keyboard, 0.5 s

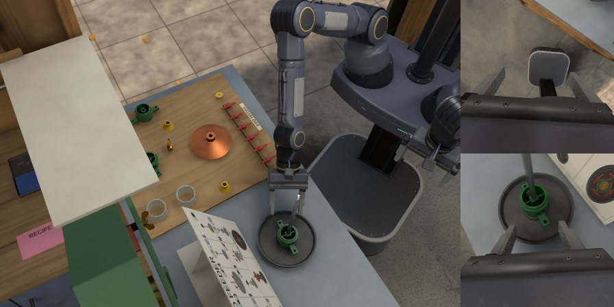R 164 1238 569, 0 76 -65, -100 0 1, 72. L 475 1004 572, 0 100 0, -78 0 62, 110. Base. Camera 1306, 0 85 52, 100 0 0

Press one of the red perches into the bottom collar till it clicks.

R> a12 r6 w90 e19 x61
